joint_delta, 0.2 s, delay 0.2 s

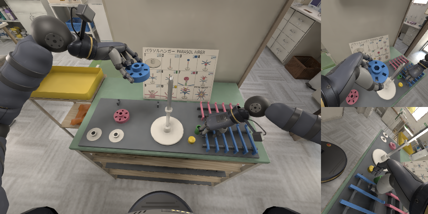R joints 52 69 -71 114 100 -54 -53, 402 -221 87, 0 0 -100, 7 100 0, 30, tips 15 24 124, 23 70 125, 6 69 125, -10 41 66, -22 39 60. L joints 63 46 -41 115 82 -72 56, 502 83 358, -18 -61 -77, -96 28 1, 52, tips 15 -3 125, 15 -96 126, 7 -45 63, -10 -42 56, -22 -42 51. Torso joints 722. Base. Head 0 51. Camera 126 0 628, 63 0 -78, 0 -100 0

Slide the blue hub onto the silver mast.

R500500500500500500500501t500500500i500500499m500500500r500500500l500500500 L602368447512429441655485t501480500i501518501m500500500r500501501l500500500 B500500500
